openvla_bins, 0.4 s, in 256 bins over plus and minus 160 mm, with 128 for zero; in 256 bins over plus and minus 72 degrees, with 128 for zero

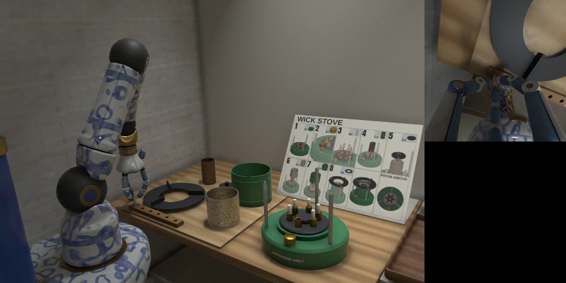R -270 183 1237, 7 96 27, 68 15 -71, 20, tips 0 -18 146, 15 9 147, -16 9 147. Base. Camera 559, -7 -96 -27

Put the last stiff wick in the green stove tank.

128 136 130 128 128 128 0 128 132 129 124 125 128 132 126 128 128 128 128
